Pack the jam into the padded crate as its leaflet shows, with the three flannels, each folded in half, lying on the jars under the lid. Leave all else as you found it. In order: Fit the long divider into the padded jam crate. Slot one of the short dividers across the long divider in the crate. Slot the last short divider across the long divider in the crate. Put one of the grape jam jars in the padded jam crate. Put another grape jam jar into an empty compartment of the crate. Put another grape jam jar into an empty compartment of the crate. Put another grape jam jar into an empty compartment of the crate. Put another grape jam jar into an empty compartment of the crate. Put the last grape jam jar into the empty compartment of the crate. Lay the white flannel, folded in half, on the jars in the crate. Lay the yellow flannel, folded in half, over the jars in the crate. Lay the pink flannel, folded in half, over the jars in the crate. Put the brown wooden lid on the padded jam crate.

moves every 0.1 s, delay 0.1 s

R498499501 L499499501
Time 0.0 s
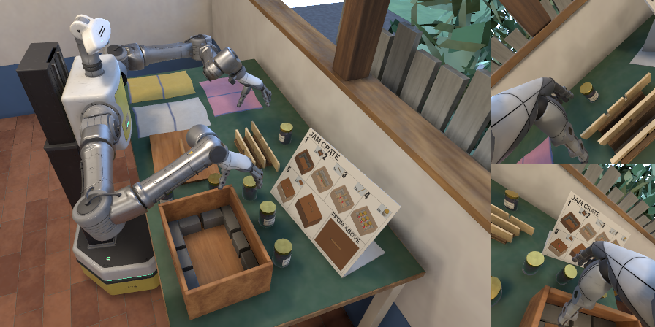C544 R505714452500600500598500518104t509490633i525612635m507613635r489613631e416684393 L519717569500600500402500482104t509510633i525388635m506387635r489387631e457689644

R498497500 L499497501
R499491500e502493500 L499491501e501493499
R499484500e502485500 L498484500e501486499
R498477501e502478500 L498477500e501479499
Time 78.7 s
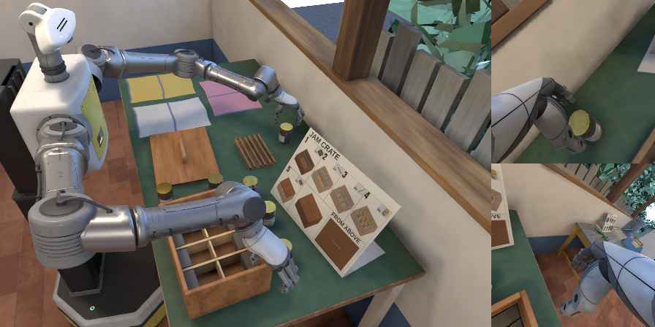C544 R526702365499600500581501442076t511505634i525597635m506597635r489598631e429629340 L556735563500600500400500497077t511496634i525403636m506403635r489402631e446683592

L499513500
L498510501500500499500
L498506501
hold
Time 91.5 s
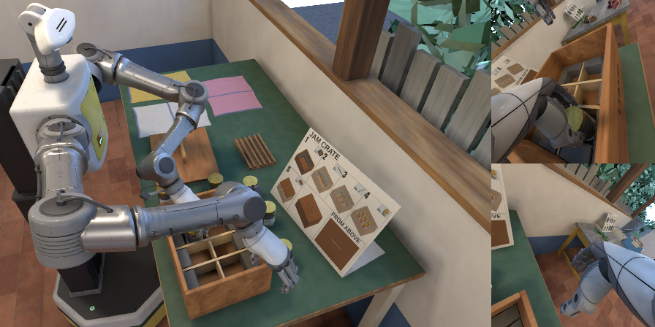C544 R526702365499600500581501442076t511505634i525597635m506597635r489598631e430629341 L468739424500600500414500550053t513485634i525417636m506414635r489421631e461681525

Lt499503500i499497500m500496500r500496500
Lt499507500i499491500m500492500r500490500
R499498501 Lt499507500i499489500m500491500r500486500
Li500493500m500495500
Lt500501500m500499500
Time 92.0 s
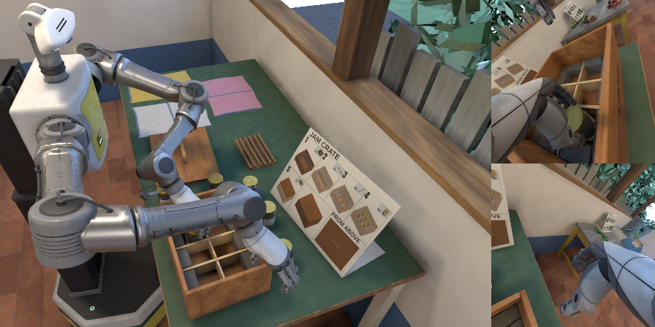C544 R526702365499600500581501442076t511505634i525597635m506597635r489598631e430629341 L467739424500600500414500550067t512491634i524409636m506406635r489411631e461681525

Lm500502500
hold
hold
L499493500
L499485500
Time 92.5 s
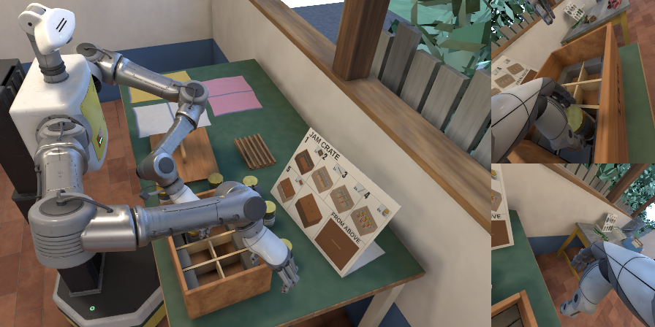C544 R526702365499600500581501442076t511505634i525597635m506597635r489598631e430629341 L467739424500600500414500550070t512492634i525406636m506406635r489406631e461681525

L499475501
L499469501
L499460501e505476498
L499455501e505472497
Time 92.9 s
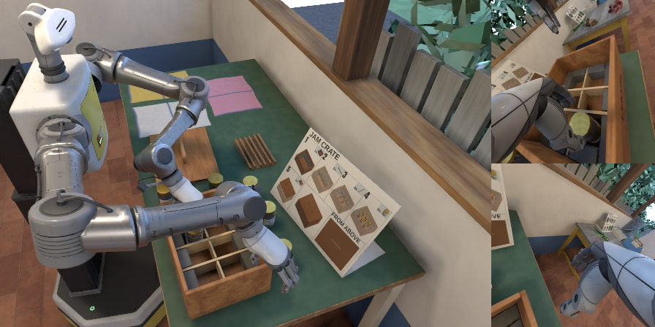C544 R526702365499600500581501442076t511505634i525597635m506597635r489598631e430629341 L467728424500600500414500550069t512492634i525406636m506406635r489406631e462677525

L499453504e505471500
L500455509
L502462522500497500500
L504471533500494500500
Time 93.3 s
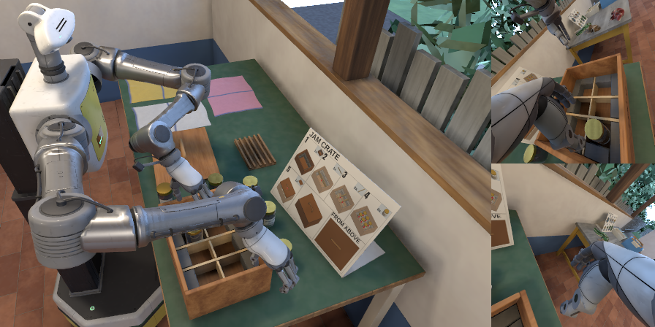C544 R526702364499600500581501442076t511505634i525597635m506597635r489598631e430629341 L468709426501600500413501550069t512492634i525406636m506406635r489406631e465666526

L505482542501493500500
L505490546501493500500
L506494547501493500500
L506495547501493500500e498496540
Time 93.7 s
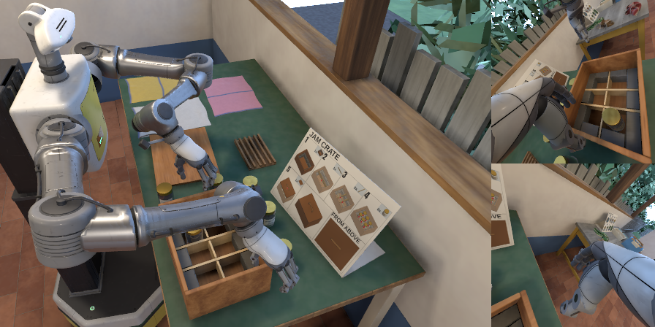C544 R526702365499600500581501442076t511505634i525597635m506597635r489598631e430628341 L471702444501600500409501541069t512492634i525406636m506406635r489406631e466662539

L506496547501493501500
L506496547501493501500
L506495548500492500500
R499499502 L505495548500492500500
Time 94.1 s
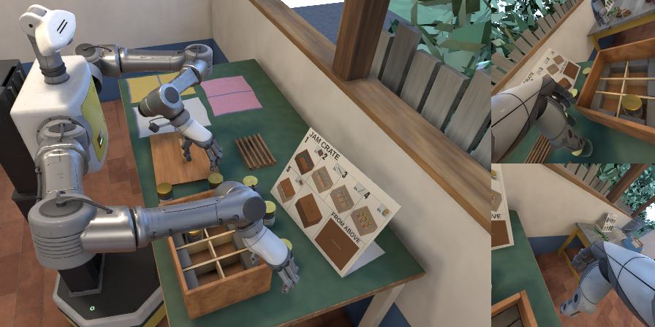C544 R526702365499600500581501442076t511505634i525597635m506597635r489598631e429629341 L474700463500600500405500532069t512492634i525406636m506406635r489406631e465661557

R500500507500499500500 L505496548501493500500
R502501514500498500500 L506496547501493500500
R505502522500497500500 L506496547501493501500e483496541
R507503529500497500500 L506495548501493501500e481495540
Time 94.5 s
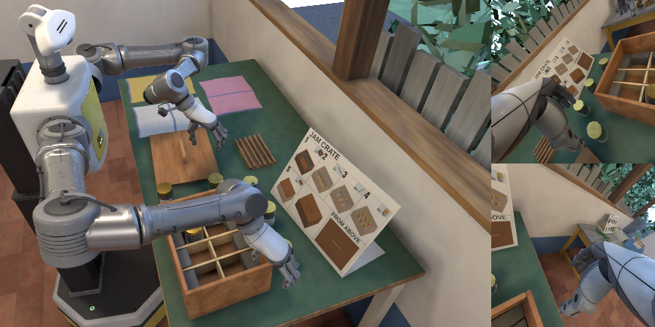C544 R527703368499600500582501443076t511505634i525597635m506597635r489598631e431630341 L477698483501600500402501521069t512492634i525406636m506406635r489406631e459662575

R508504533500496499500 L506495548501493500500e479494539
R508504534500496499500 L505495547500493500500
R509503534500496499500 L505494546500493500500
R508504534500496500500 L505495546501493500500
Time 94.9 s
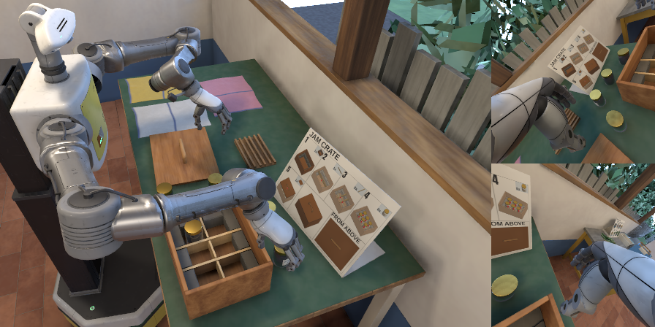C544 R531705382500600500585500448076t511505634i525597635m506597635r489598631e439630345 L480696502500600500401500511069t512492634i525406636m506406635r489406631e450660592

R508504534500496500500 L506495547501493500500
R509504534500495500500 L506495547500493500500
R509504534500495499500 L505495547500492500500
R508506533500496499500 L505494547500492500500e470492528
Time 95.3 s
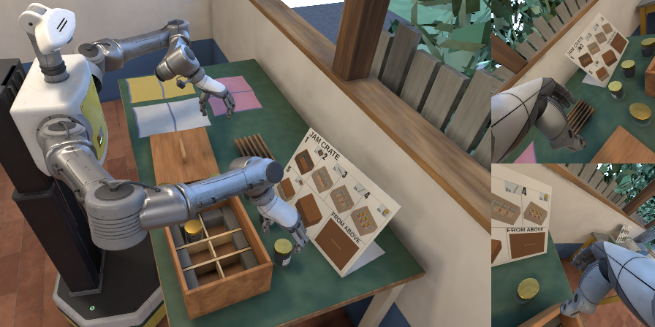C544 R536707396499600500589501454076t511505634i525597635m506597635r489598631e448631351 L483695522500600500400500501069t512492634i525406636m506406635r489406631e438658607

R507511530500496500500 L505494547501493500500e468490527
R506517527500496500500 L506494546500493500500e468492524
R505524521500497499500 L506495546500493500500e468492521
R503529514 L506495546500493500500
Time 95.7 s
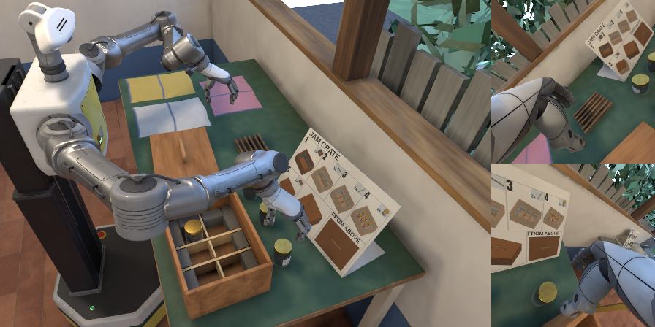C544 R540713408499600500591500459076t511505634i525597635m506597635r489598631e457634358 L486692542500600500400500490069t512492634i525406636m506406635r489406631e425655619

R501533507 L505495543501494499500
R499533502e511513509 L504495539501494499500
R499531500 L503496535500494500500
R499528500 L504496533500495500500
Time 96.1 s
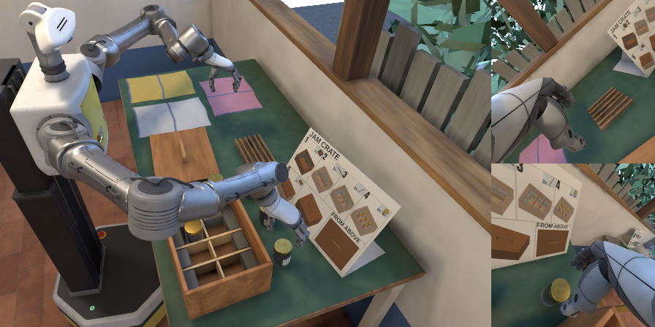C544 R540727411500600500591500459076t511505634i525597635m506597635r489598631e462640362 L489691559500600500402500481069t512492634i525406636m506406635r489406631e412651626

R499525501 L503496529500496500500
R499522500 L503496526500496500500
R499517500 L502497522501496500500
R498514500 L502497518501497499500
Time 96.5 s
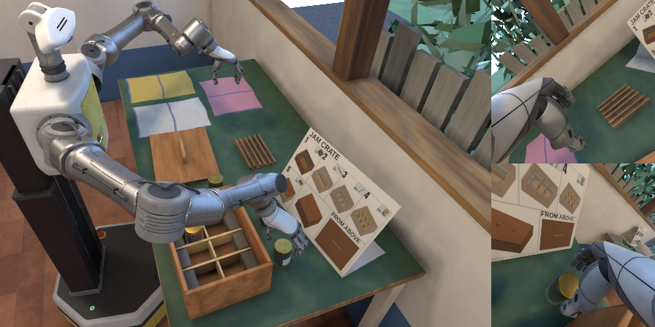C544 R541738411500600500591500459076t511505634i525597635m506597635r489598631e465645363 L491689571500600500403500475069t512492634i525406636m506406635r489406631e404649629

R498509499 L501497514500498499500
R499505499 L500498511500498500500
L499499506
R499500500
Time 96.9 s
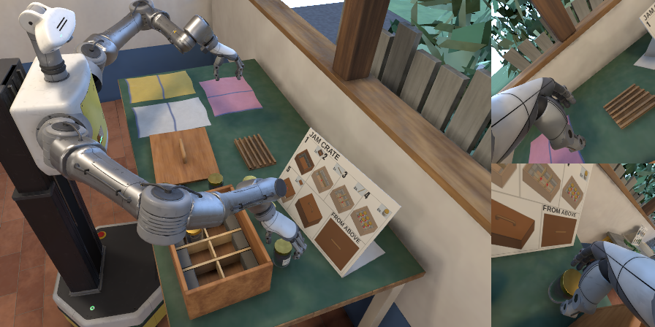C544 R540742411500600500591500459076t511505634i525597635m506597635r489598631e466647364 L492689577500600500404500472069t512492634i525406636m506406635r489406631e401648630

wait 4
L499499499
R499499499
L499500499
hold
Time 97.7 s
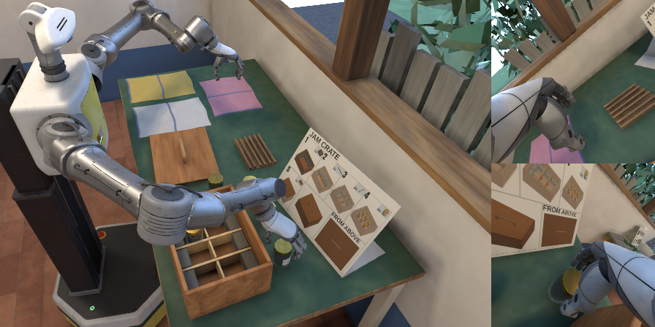C544 R540742411500600500591500459076t511505634i525597635m506597635r489598631e466647364 L492689577500600500404500472069t512492634i525406636m506406635r489406631e401648630

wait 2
Rt501505500i500496500m500496500r500496500
Rt501506500i500495500m500495500r500494500
Rt501506500i500495500m500495500
Rt501505500i500495500m500495500r500495500
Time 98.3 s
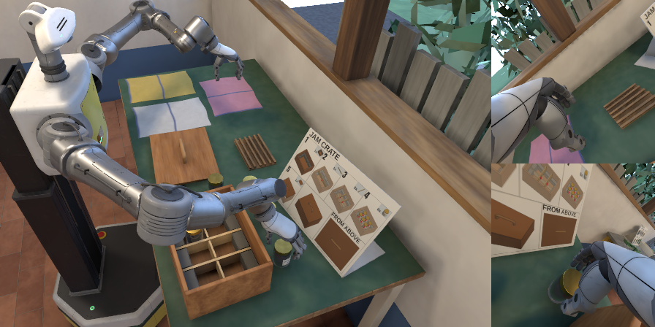C544 R540742410500600500591500459070t512508634i525594635m506594635r489594631e466647364 L492689577500600500404500472069t512492634i525406636m506406635r489406631e401648630

Rt501505500i500495500m500495500r500495500
Rt501505500i500495500m500495500r500495500
Rt501504500i500495500m500495500r500495500
Rt501504500i500495500m500495500r500495500
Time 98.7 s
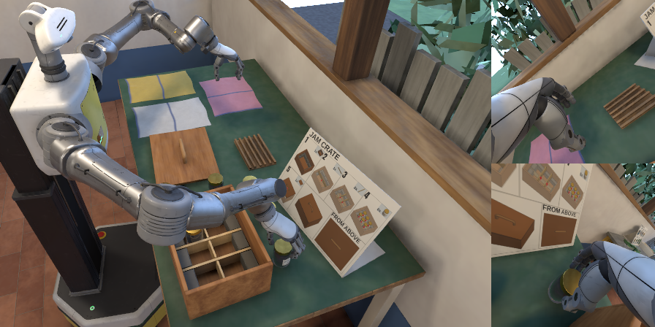C544 R540742410500600500591500459058t513514634i525588635m506588635r489588631e466647364 L492689577500600500404500472069t512492634i525406636m506406635r489406631e401648630

Rt501504500i500495500m501500500r500495500
Rt500499500i500495500m500501500r500495500
R499499500t500509499m500497499
Rt501520497i499490498m500493499
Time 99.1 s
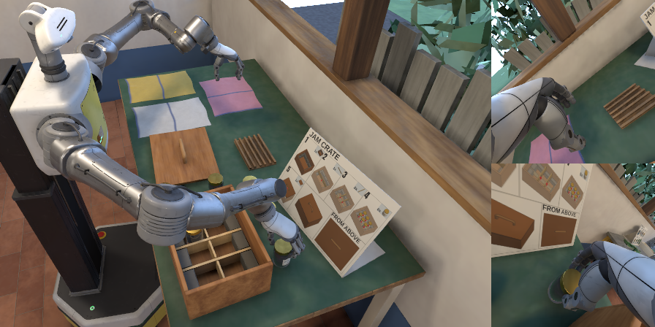C544 R540742410500600500591500459054t513516634i525584636m506587635r489581631e466647364 L492689577500600500404500472069t512492634i525406636m506406635r489406631e401648630

Rt502530494i499485497m500491498
Rt502528494i499485497
Rt502529493i499483497m500490498r500498500
Rt502528493
Rt502528493
Rt502528494r500496499
Rt502528494
Rt502528493
Rt502528493
R499496500t502529493r500498500
R499489500t502528493
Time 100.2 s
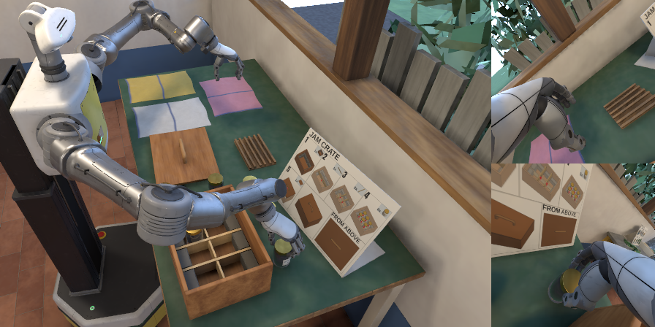C544 R540742410500600500591500459050t513519634i525583635m507586635r489578631e466647364 L492689577500600500404500472069t512492634i525406636m506406635r489406631e401648630

R499479500t502528493m499489498
R499471500t502528493r500497500
R499464500t502528493
R499459500t502528493
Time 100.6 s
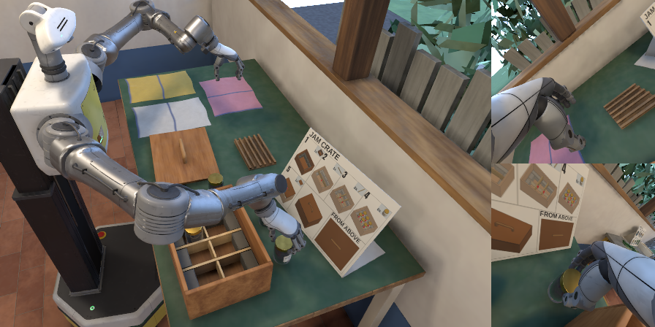C544 R540735410500600500591500459050t513519634i525583635m506586635r489578631e464644363 L492689577500600500404500472069t512492634i525406636m506406635r489406631e401648630

R499458500t502529493r500498500 L499499500
R499459501t502529493
R499459501t502529493i498483497r501499499
R499458500t502529493
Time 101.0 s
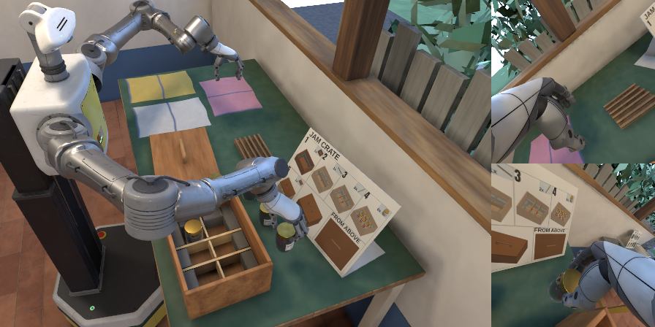C544 R540718410500600500591500459050t513519634i525583635m506586635r488578632e460637360 L492689577500600500404500472069t512492634i525406636m506406635r489406631e401648630

R497459501t502528493
R492460503t502528493r500497500e494483500
R484466506500499500500t502528493
R474476511500497500500t502528493m500490498
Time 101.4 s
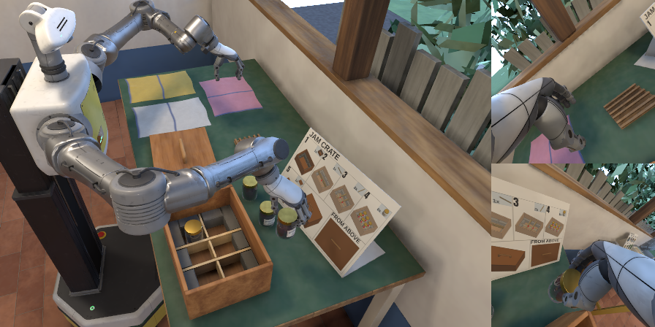C544 R539702411500600500591500459050t513519634i525583635m506586635r489579631e457630359 L492689577500600500404500472069t512492634i525406636m506406635r489406631e401648630

R467487513500497501500t502529493
R463494515500497501500t502529493r500499500
R462498515500497501500t501529493
R462499515500497501500t501528493
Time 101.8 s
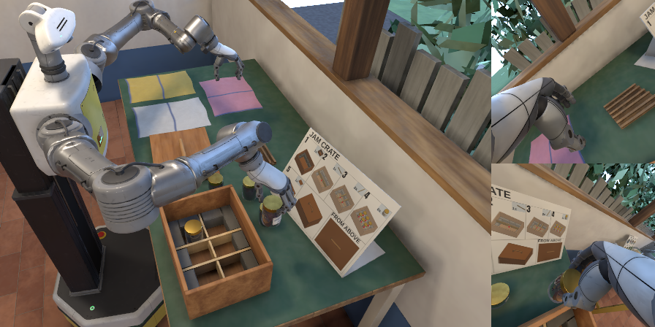C544 R527695416501600500593500463050t513519634i525583635m506586635r489578632e452626356 L492689577500600500404500472069t512492634i525406636m506406635r489406631e401648630

R462499515500497501500t501528493
R462499516500497501500t501528493
R462499516500497501500t501528493
R462499516500497500500t501528493r501498499e500494503
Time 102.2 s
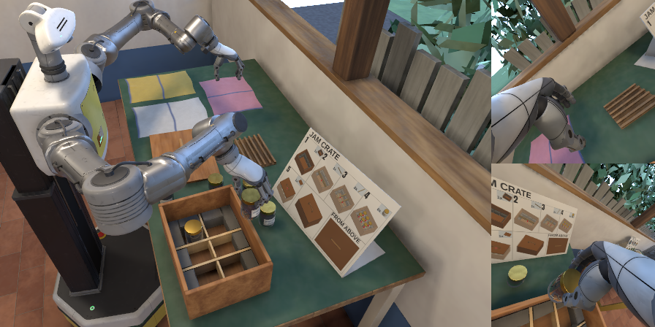C544 R512695423500600500594500467050t513519634i525583635m506586635r488578632e449625354 L492689577500600500404500472069t512492634i525406636m506406635r489406631e401648630

R462500515500497500500t501528493
R462501515500496501500t501528493
R464507514t501529493r500497499
R470517513500497501500t501528493
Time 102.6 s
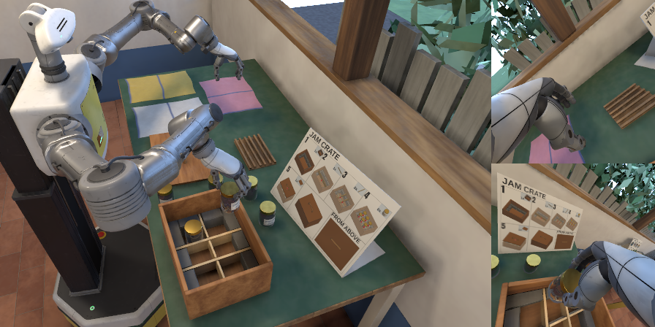C544 R496696429501600500596499472050t513519634i525583635m506586635r489578631e449623355 L492689577500600500404500472069t512492634i525406636m506406635r489406631e401649630

R479526509t501528493
R489531504t501529493
R495532501t501529493
R498529500t501529493
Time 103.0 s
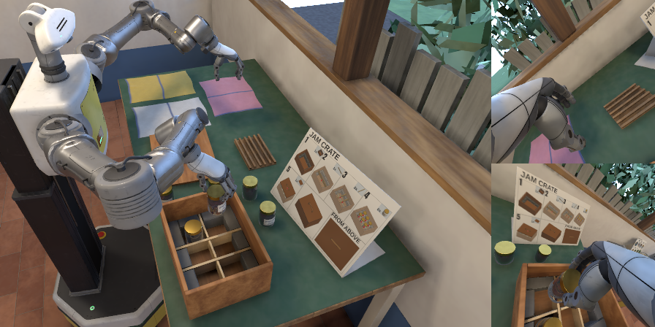C544 R487706433500600500597500474050t513519634i525583635m506586635r489578631e454627358 L492689577500600500404500472069t512492634i525406636m506406635r489406631e402649630

R498525500t501529493e511511507
R498521500t501529493
R498517499t501529493
R499514500t501529493
